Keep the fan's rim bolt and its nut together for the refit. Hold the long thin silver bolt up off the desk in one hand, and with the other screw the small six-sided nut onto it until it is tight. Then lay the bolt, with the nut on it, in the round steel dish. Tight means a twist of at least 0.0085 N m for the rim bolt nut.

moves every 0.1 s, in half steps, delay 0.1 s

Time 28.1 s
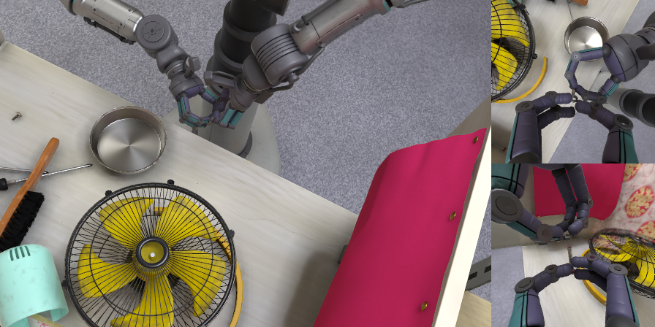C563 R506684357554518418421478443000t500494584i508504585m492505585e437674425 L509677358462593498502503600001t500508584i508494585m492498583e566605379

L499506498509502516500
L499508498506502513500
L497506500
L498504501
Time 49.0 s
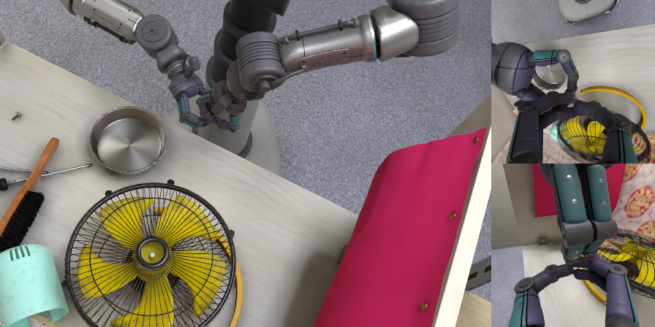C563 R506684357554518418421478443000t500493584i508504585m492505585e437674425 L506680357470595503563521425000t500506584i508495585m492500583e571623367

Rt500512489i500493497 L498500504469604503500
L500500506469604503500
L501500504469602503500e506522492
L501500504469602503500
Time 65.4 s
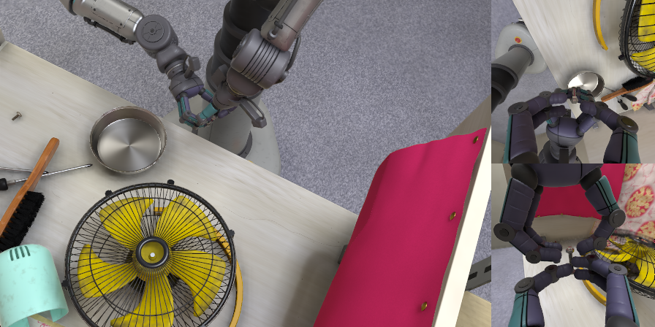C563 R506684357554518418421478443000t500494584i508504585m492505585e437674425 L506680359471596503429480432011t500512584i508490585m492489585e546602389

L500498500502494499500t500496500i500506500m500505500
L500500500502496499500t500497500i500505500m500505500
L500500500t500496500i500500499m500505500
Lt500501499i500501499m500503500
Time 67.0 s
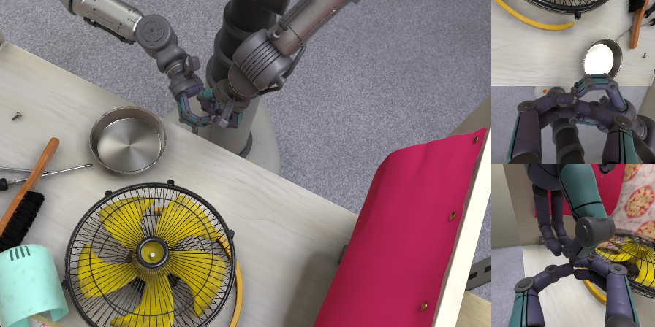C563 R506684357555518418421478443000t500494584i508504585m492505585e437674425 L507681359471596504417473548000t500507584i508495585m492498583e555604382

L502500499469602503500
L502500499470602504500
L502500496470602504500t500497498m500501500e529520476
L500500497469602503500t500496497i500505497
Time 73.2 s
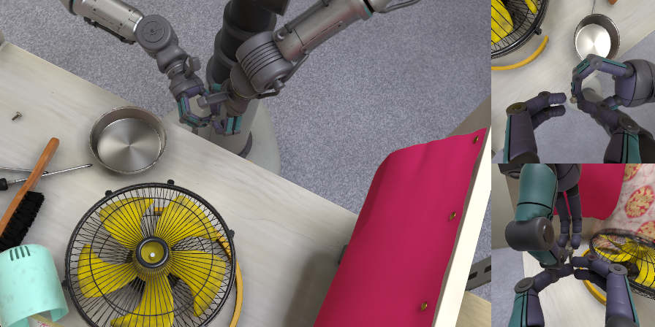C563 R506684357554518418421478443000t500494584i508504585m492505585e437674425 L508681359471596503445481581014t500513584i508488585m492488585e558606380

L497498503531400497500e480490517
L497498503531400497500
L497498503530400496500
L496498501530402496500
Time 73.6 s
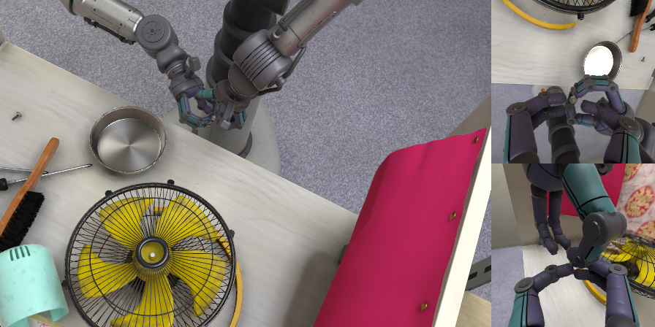C563 R506684357554518418421478443000t500494584i508504585m492505585e437674425 L507680359471596503406470515014t500513584i508488585m492488585e552603384

L497498500531402497500
L497498500529404497500
L497500500522428498500
L499500498513458500500
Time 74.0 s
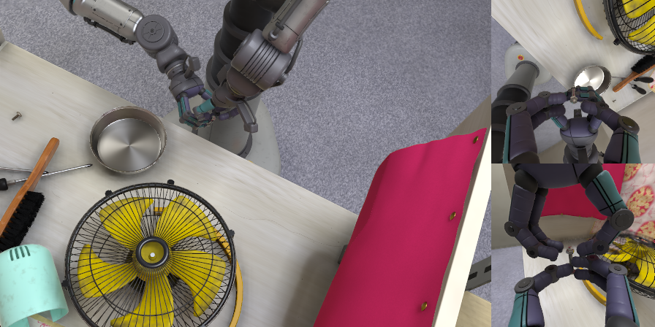C563 R506684357554518418421478443000t500494584i508504585m492505585e437674425 L506680359471596503420477444014t500513584i508488585m492488585e547602388

L500500500506480500500
hold
hold
hold
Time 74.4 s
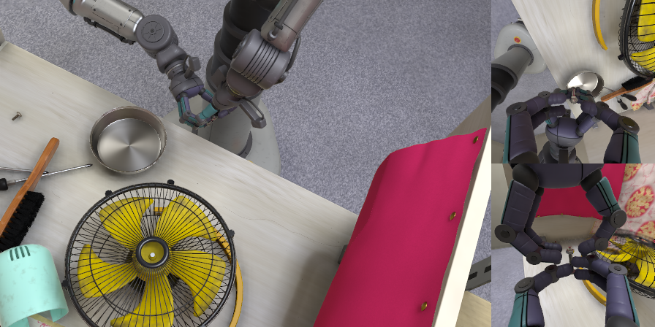C563 R506684357554518418421478443000t500494584i508504585m492505585e437674425 L506680359470595503428480433014t500513584i508488585m492488585e546602389

hold
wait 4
L500498500502494499500t500498500i500501500m500501500
L500498500504486499500t500495500i500505500m500505500
L500498500506484500500t500495500
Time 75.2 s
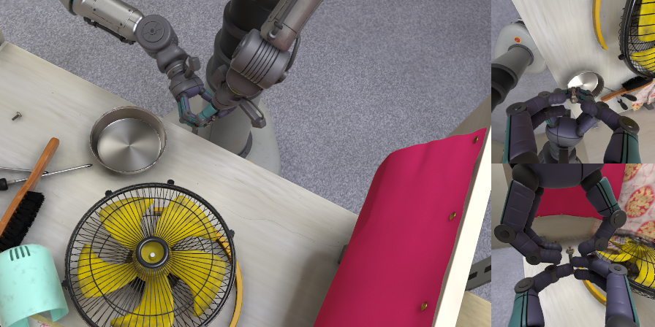C563 R506684357554518418421478443000t500494584i508504585m492505585e437674425 L506680359471596503430481431013t500512584i508488585m492488585e546602389

L500500500506486500500t500496500i500505500m500505500e503502497
L502500499503490500500t500496500i500505500m500505500
Li500505500m500505500
Lt500500499i500500499m500505500
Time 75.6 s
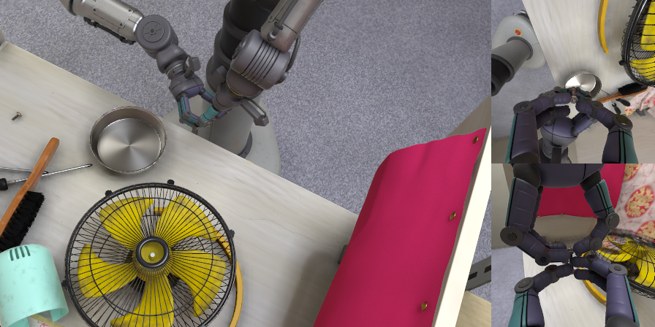C563 R506684357554518418421478443000t500494584i508504585m492505585e437674425 L506680359470595503437483424002t500507585i508493585m492494585e546602389

Lt500500498i500502498m500501499
Lt500497497i500503497m500501498
L500500500499504498500t500495496i500505497m500502497
L501498502492528499500
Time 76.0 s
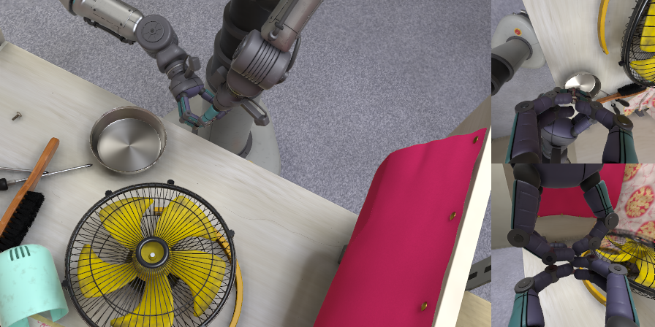C563 R506684357554518418421478443000t500494584i508504585m492505585e437674425 L506680359470595503437483425000t500507584i508494585m492497584e546603389

L501498502483556501500t500495497i500506497m500503499
L503500503476580502500
L504500502471594503500t500495497
L504500502470602504500i500506497
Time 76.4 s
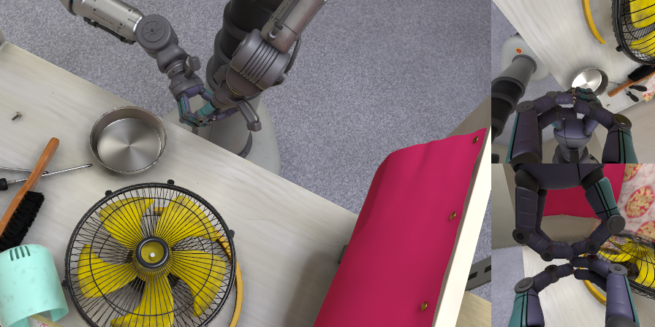C563 R506684357554518418421478443000t500494584i508504585m492505585e437674425 L506681359471596503410474464000t500506583i508494585m492499582e550603386

L503500500467604504500e533508475
L504500499467602504500
L504500499469602503500
L503500500469602503500
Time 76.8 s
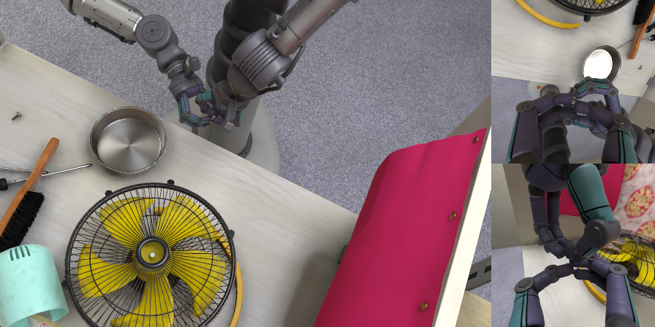C563 R506684357554518418421478443000t500494584i508504585m492505585e437674425 L507681359470595503414472543000t500506584i508494585m492499583e556605381

L502500499469602503500
L503500497469602503500
L502498496469602503500
L500498497469602503500t500495497i500507496e526524475
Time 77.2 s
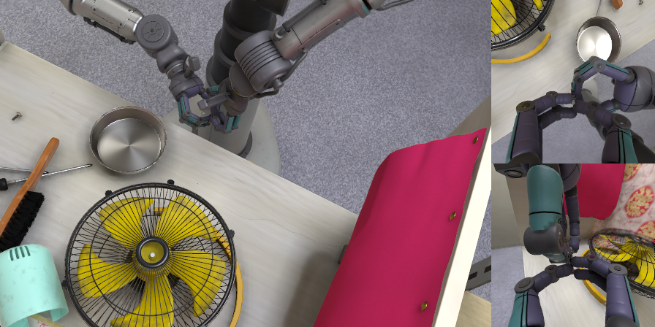C563 R506684357554518418421478443000t500494584i508504585m492505585e437674425 L507681358471596503471488595000t500506584i508494585m492499583e561608377

L500498497469604503500
L499498496469604503500
L497500497469602503500
L496498498470602504500
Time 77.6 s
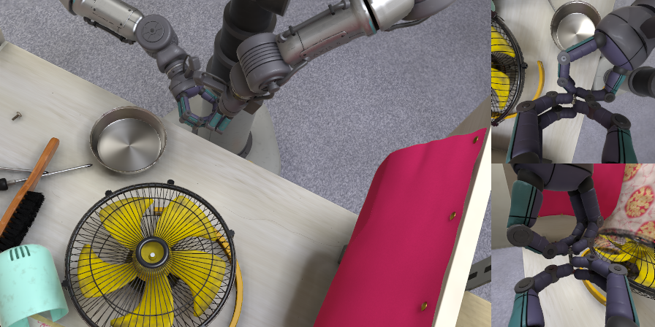C563 R506684357554518418421478443000t500494584i508504585m492505585e437674425 L507681357471596503546511588000t500506584i508494585m492499583e566613372

L497498500470602504500
L497498500469602503500
L497498500469604503500e513526484
L496498501469604503500t500496498
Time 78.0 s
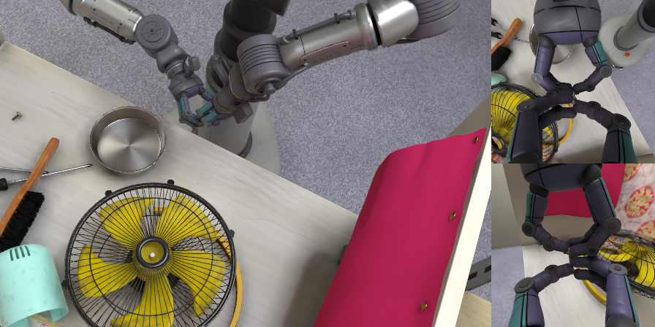C563 R506684357554518418421478443000t500494584i508504585m492505585e437673425 L507681357471596503592527527000t500506584i508494585m492499583e569618369

L496498501467602504500m500501500
L496498501469602503500
L497498503469604503500t500497498i500506497m500500501e508524491
L498498504469604503500
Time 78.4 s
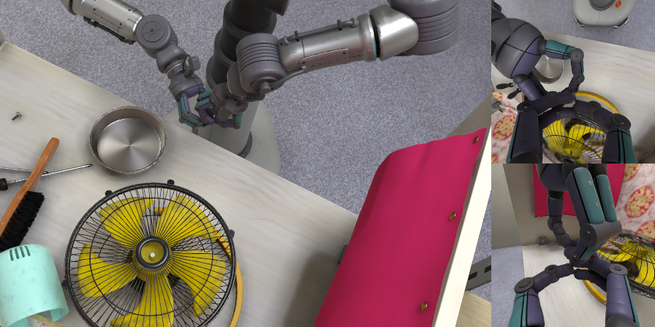C563 R506684357554518418421478443000t500494584i508504585m492505585e437673425 L506680357471596503586528458000t500506584i508495585m492499583e570621367

L498498504469602503500t500498499i500505497m500499500
L498498504469602503500
L498500504469604503500
L501500504467604504500e506520492
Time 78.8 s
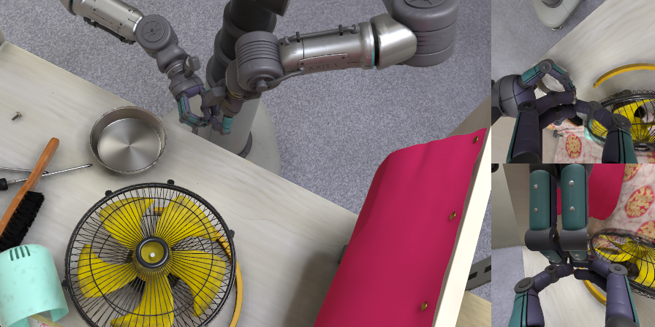C563 R506684357554518418421478443000t500494584i508504585m492505585e437674425 L505680358471596503530512405000t500506585i508495585m492499583e571625366

L501500504470600504500
L501500504476582502500
L500500503480564501500
L501500502481556503500
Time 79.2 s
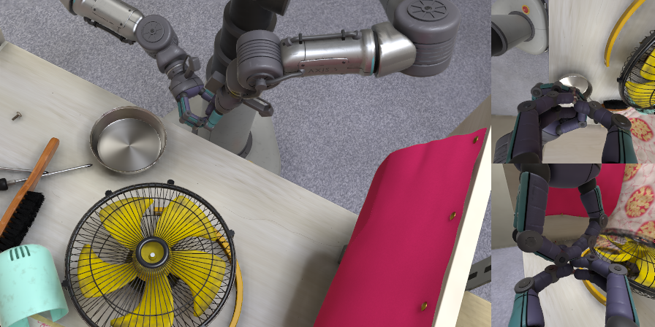C563 R506684357554518418421478443000t500494584i508504585m492505585e437673425 L506680359471596503455489411000t500507585i508495585m492499583e572629365

L501500502484550503500
L501500502490530501500
L500500500497510500500
Lt500497498
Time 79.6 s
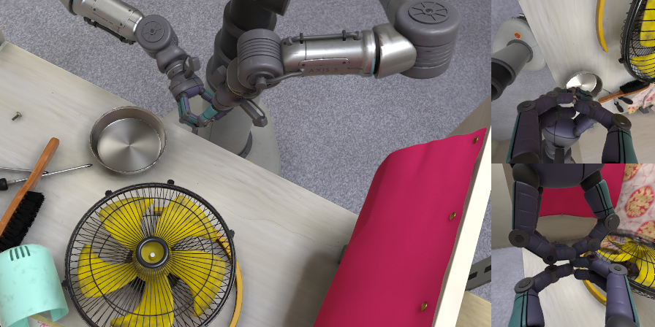C563 R506684357554518418421478443000t500494584i508504585m492505585e437674425 L506680359471596503432481429000t500507585i508495585m492499583e573629365

hold
Lt500498499i500504497
L500500503500498500500t500499500i500502499
Lt500501500i500500501
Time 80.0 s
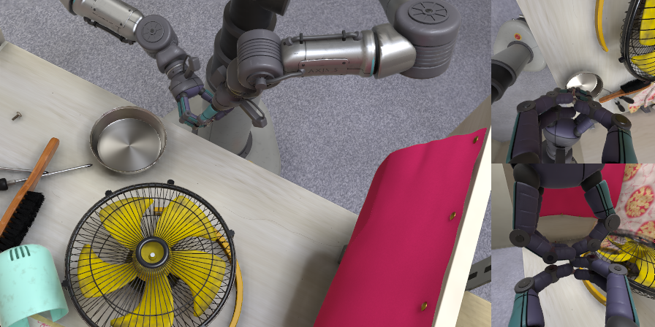C563 R506684357554518418421478443000t500494584i508504585m492505585e437674425 L506680359471596503432481429000t500506584i508494585m492499583e573629365

L500500500500498500500i500499500m500499500
L500500500502496499500t500501500i500499500m500498500
Lt500502500i500499499
L500500500503492500500t500504500i500497500m500496500e502506499
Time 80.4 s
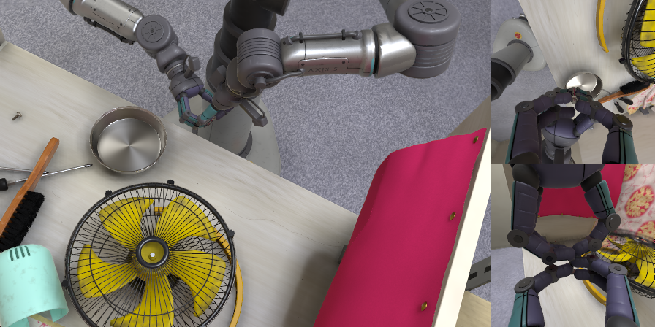C563 R506684357554518418421478443000t500494584i508504585m492505585e437674425 L506680359471596503433482428002t500508585i508493586m492497583e572629365

L499498498510470499500t500507500i500493500m500492501
L499498498517444499500t500505500i500495500m500492501
L499498498524424498500t500502499i500497499
L499500498527410498500e497492503
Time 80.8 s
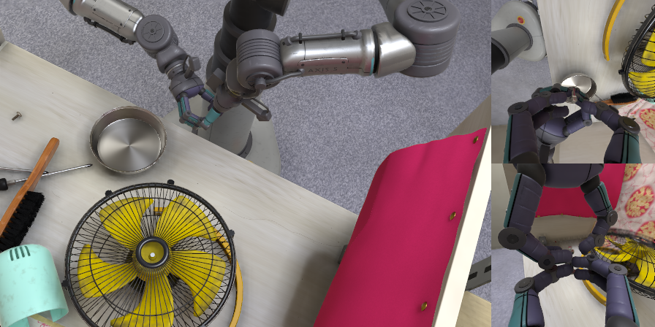C563 R506684357554518418421478443000t500494584i508504585m492505585e437674425 L506680358471596503465493407013t500514584i508488585m492490584e572628365

L499500496529404497500
L502500496530402496500m500499500
L500498497530402496500
L500500497531402497500e495488504
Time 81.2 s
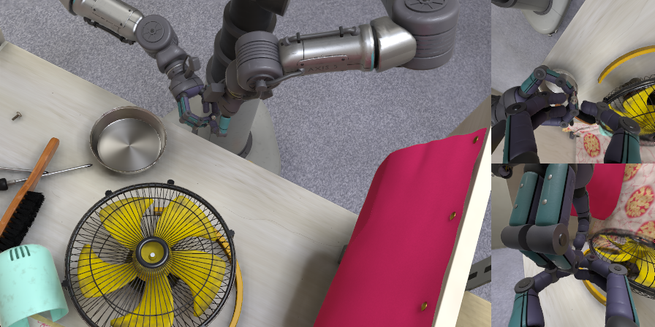C563 R506684357554518418421478443000t500494584i508504585m492505585e437674425 L506680358471596503536514408014t500513584i508488585m492488584e571625366

L502500496530402498500
L503500497529402497500
L504500499530402496500e495486507
L504500499531402497500
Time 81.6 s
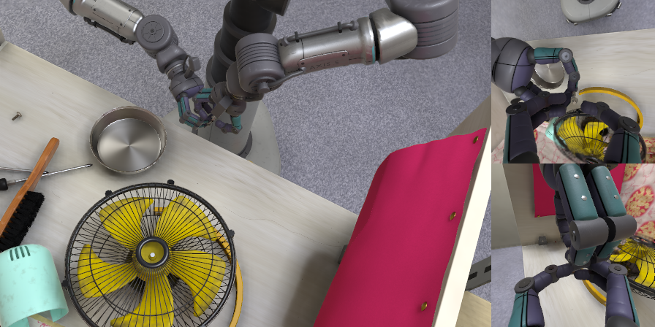C563 R506684357554518418421478443000t500494584i508504585m492505585e437674425 L506680357471596503583527452014t500513584i508488585m492488584e570622367

L503500500530402498500
L503500500529402497500
L504500502530402496500e492482509
L504500502531402497500
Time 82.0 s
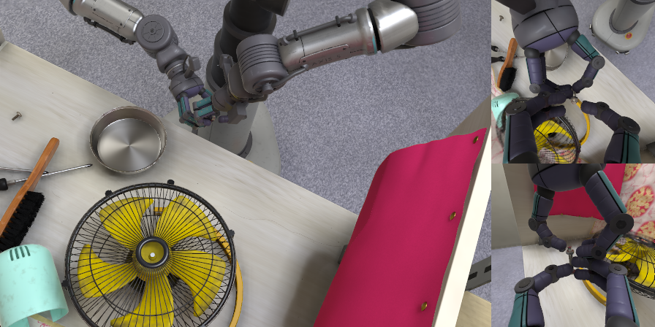C563 R506684357554518418421478443000t500494584i508504585m492505585e437674425 L507681357471596503590526536014t500513584i508488585m492488584e568617370

L504500502530402498500
L503500503529402497500
L501500504530402496500
L501500504531402497500e486482514
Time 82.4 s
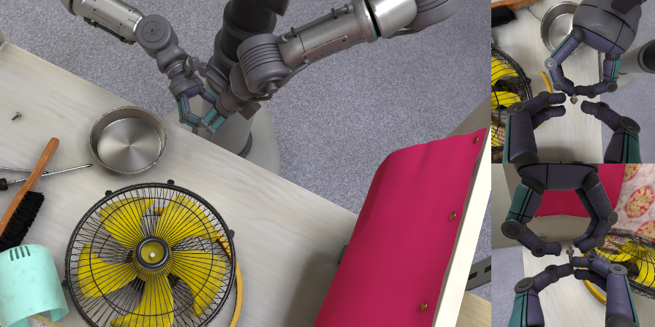C563 R506684357554518418421478443000t500494584i508504585m492505585e437674425 L507681357471596503549512586014t500513584i508488585m492488584e566614372

L501500504530402498500
L501500504529402497500
L500500503530402496500
L500500503531402497500
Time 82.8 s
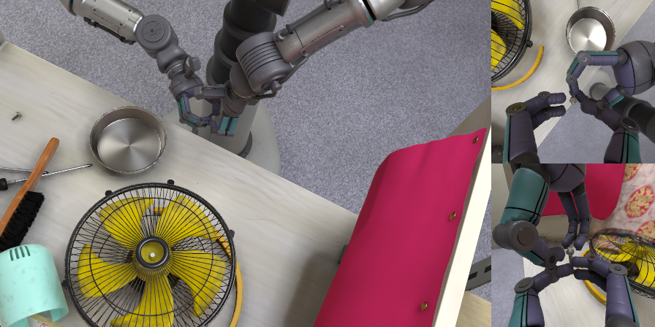C563 R506684357554518418421478443000t500494584i508504585m492505585e437674425 L507681358471596503478490597014t500513584i508488585m492488584e562609376

L498498504530402498500e480486517
L498498504529404497500
L498498504530404496500
L497498503529406497500
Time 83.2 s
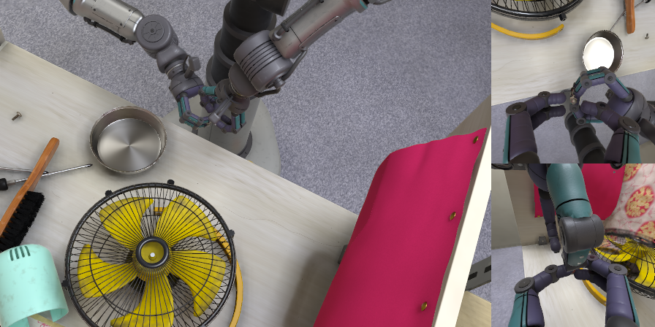C563 R506684357554518418421478443000t500494584i508504585m492505585e437674425 L507681359471596503419474553014t500513584i508488585m492488584e557606380

L497498500522430498500
L500500500513458500500
L500500500506480500500
hold
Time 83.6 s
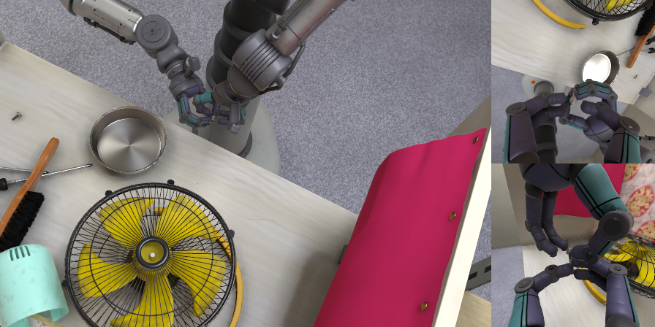C563 R506684357554518418421478443000t500494584i508504585m492505585e437674425 L507681359470595503405470507014t500513584i508488585m492488584e553604383

hold
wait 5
L500502503t500499500i500501500m500501500
L500502503500502500500t500495500i500505500m500504500
L500502500m500505500
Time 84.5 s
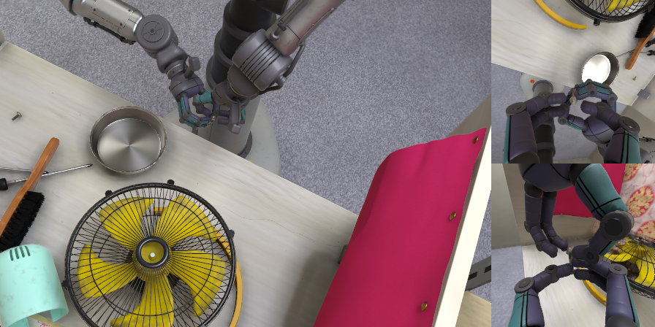C563 R506684357554518418421478443000t500494584i508504585m492505585e437674425 L507681359470595503405470507013t500513584i508488585m492488584e553604383

L500500500500502500500i500505500
L500500500t500497500i500505500m500505500
Lt500497500i500505500m500505500
Lt500497500i500500499m500505500
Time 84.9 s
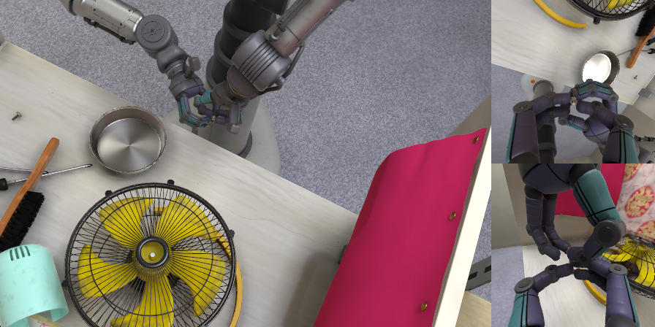C563 R506684357554518418421478443000t500494584i508504585m492505585e437674425 L506681359470595503405470508003t500508584i508493585m492494585e553604383

Lt500500499i500502498m500501499
Lt500496496i500506496m500503497
L500500500499502498500t500492493i500509495m500505495
L500500500496512501500t500494495i500507496m500504497
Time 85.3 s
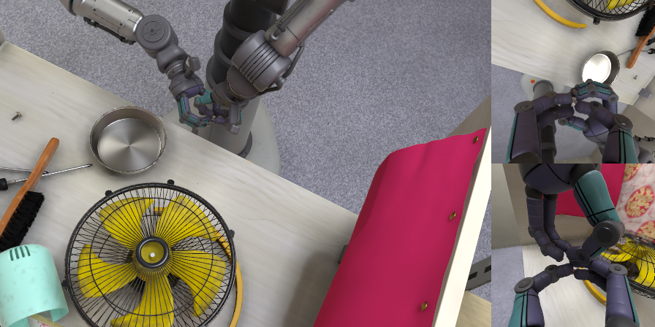C563 R506684357554518418421478443000t500494584i508504585m492505585e437674425 L506681359470595503405470508000t500506583i508494584m492498583e553604383

L501498502493520501500t500494497i500508496m500503499
L503498500493522501500
L500500500494518500500t500494497
L500500500496516501500t500493496i500509495m500503499
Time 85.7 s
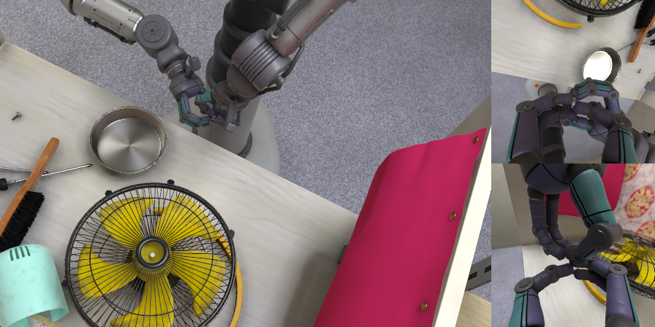C563 R506684357554518418421478443000t500494584i508504585m492505585e437674425 L507681359471596503407471523000t500506583i508494585m492500582e554604383

L501500502496516501500
L501500502496516501500
L500500500494516500500
L500500500496514501500
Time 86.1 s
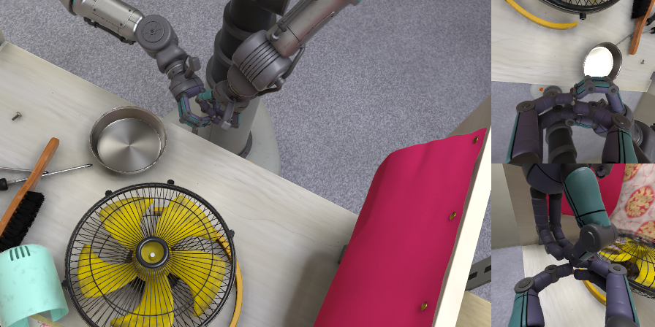C563 R506684357554518418421478443000t500494584i508503585m492505585e437674425 L507681359471595503411471534000t500505583i508494585m492500583e555605382

L500500500497510500500i500510494m500503498
hold
L500500500500502500500
Rm500488491
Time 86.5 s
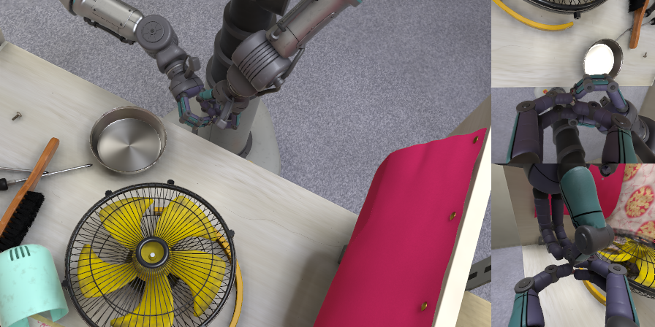C563 R506684357554518418421478443000t500494584i508503585m492505585e437674425 L507681359471596503413472540000t500505583i508494585m492501583e555605382

hold
Lt500495498i500509495m500501499
L500500500500494500500t500498500i500507497m500499501
L500500500503490500500t500499500i500506497e503500497
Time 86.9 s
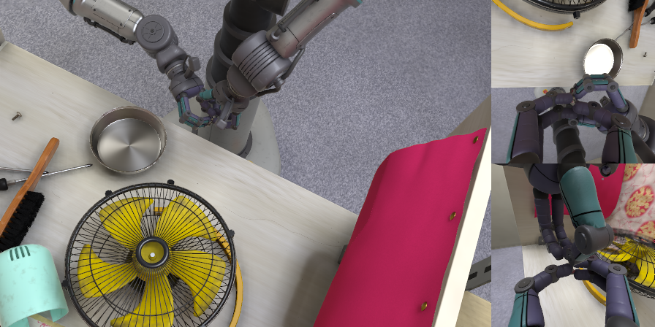C563 R506684357554518418421478443000t500494584i508504585m492505585e437674425 L507681359471596503412472539000t500505583i508494585m492500583e555605382

L500500500503488500500i500507496
L500500500503490500500t500498499
hold
Li500506497
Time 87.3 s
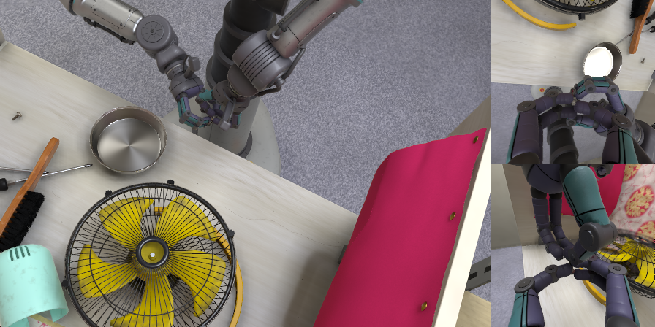C563 R506684357554518418421478443000t500494584i508504585m492505585e437674425 L507681359470595503410471533000t500506584i508495585m492500583e555605382

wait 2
Rt500507495i500496498m500493496 Lt500498500m500499500
Rt500500501i500499500m500499500
Rt500499500i500501500m500501500
hold
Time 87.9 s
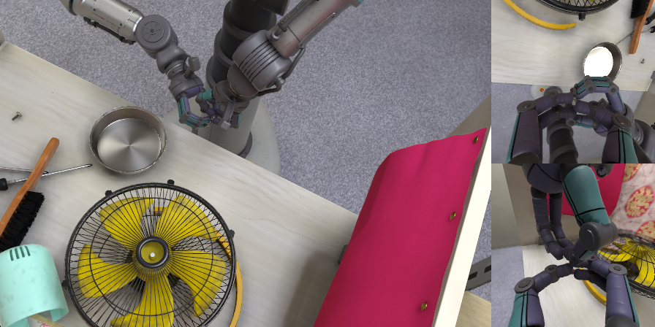C563 R506684357554518418421478443000t500493585i508504585m492505585e437674425 L507681359470595503410471533000t500506584i508495585m492499584e555605382

Rt500499499i500501499m500502499
Rt500498500i500502500m500502500 Li500504497
Rt500495500i500506500m500505500
Rt500492500i500510500m500508500
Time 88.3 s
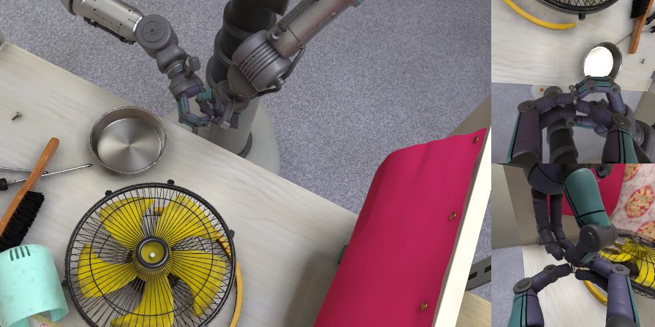C563 R506684357554518418421478443004t500492584i508506585m492507585e437674425 L507681359470595503410471533000t500507585i508495585m492499584e555605381

Rt500490500i500511500m500511500 Lt500497498i500504498
Rt500489500i500512500m500512500
Rt500491500i500509500m500509500
hold
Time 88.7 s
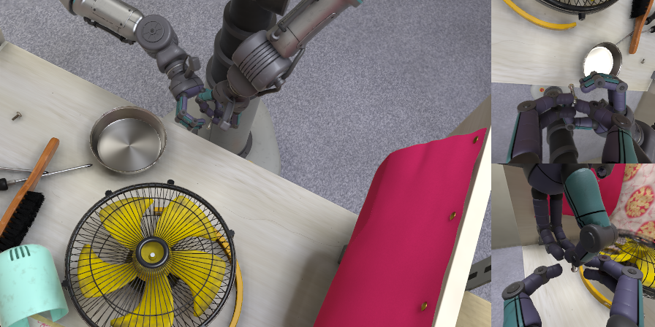C563 R506684357554518418421478443023t500482584i508516585m492517585e437674425 L507681359470595503410471533000t500507585i508495585m492499584e555605382

hold
Rt500499500
hold
hold
Rt500501500
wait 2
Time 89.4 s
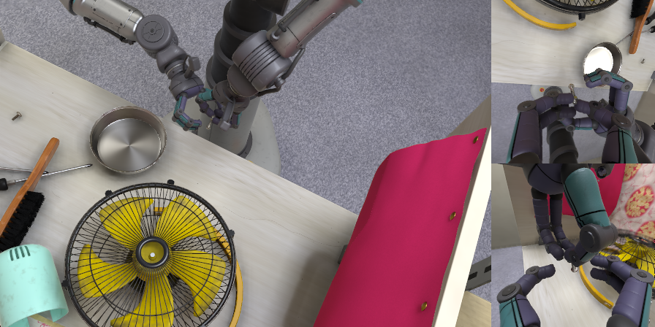C563 R506684357554518418421478443034t500477584i508522585m492522585e437674425 L507681359470595503410471533000t500507585i508495585m492499584e555605381

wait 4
Lt500497497i500503499
hold
hold
hold
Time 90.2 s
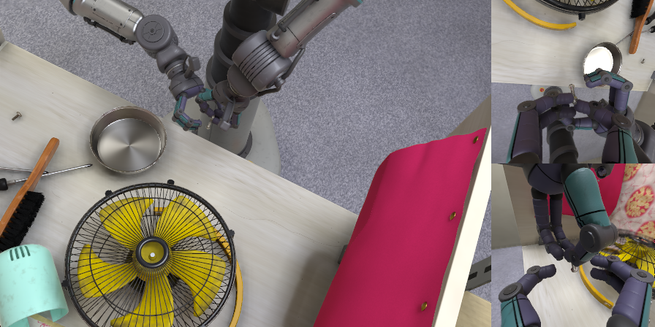C563 R506684357554518418421478443034t500477584i508522585m492522585e437674425 L507681359470595503410471533000t500507584i508495585m492499584e555605381

hold
hold
hold
hold
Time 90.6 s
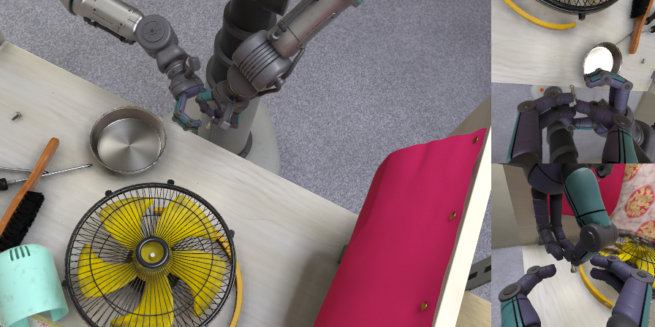C563 R506684357554518418421478443034t500477584i508522585m492522585e437674425 L507681359470595503410471533000t500507584i508495586m492499584e555605381

hold
hold
hold
hold
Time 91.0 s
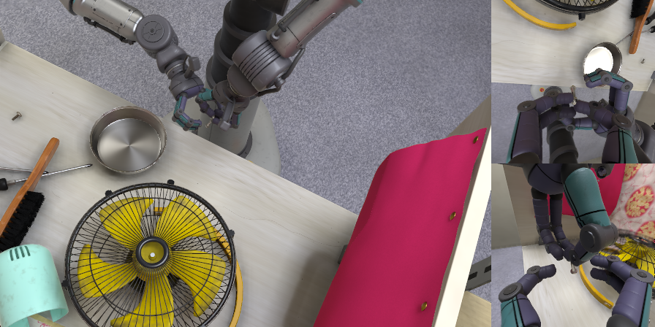C563 R506684357554518418421478443034t500477584i508522585m492522585e437674425 L507681359470595503410471533000t500507584i508495586m492499584e555605381

hold
hold
hold
hold
